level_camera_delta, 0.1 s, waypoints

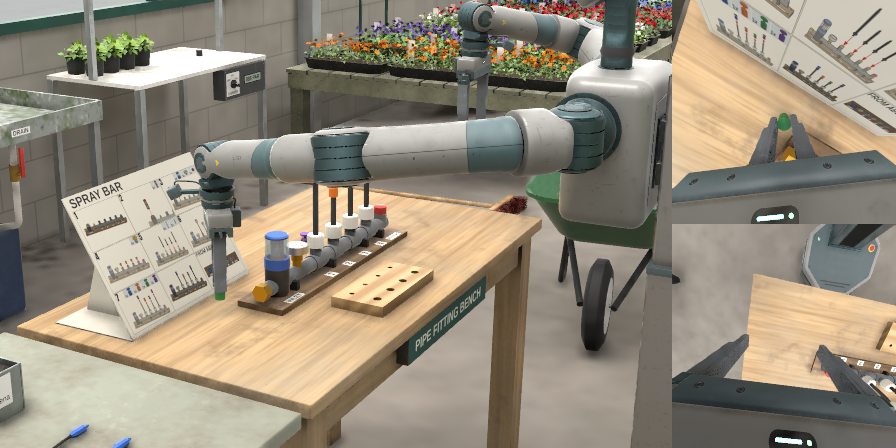R 342 572 2601, 0 100 0, -44 0 -90, 128. L -234 777 2005, 0 100 0, -20 0 98, 23. Base. Camera 842, 0 31 95, 100 0 0

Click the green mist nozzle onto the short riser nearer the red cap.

R500500501500500500500 L526442596500500500477 B501499500
